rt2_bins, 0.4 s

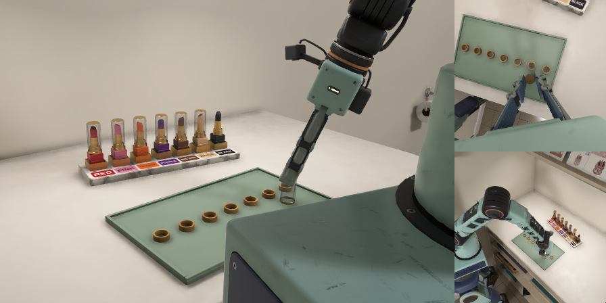R 449 -136 66, 23 24 -94, 72 -69 0, 25. Camera -92 263 328, 84 -43 -34, -44 -90 4

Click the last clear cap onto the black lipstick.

0 138 128 139 128 128 128 216
